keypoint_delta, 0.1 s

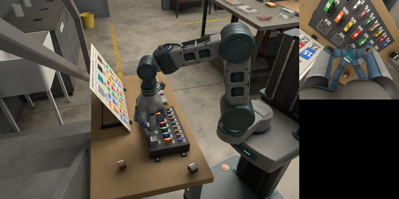R -28 644 653, -1 100 -4, 19 -3 -98, 21, tips 0 -20 156, 20 0 156, 0 20 157, -20 0 156. Base. Camera 745, -3 62 79, 100 5 0

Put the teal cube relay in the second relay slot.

R502512501503500486497501515t500520489i468500478m500466477r532500478
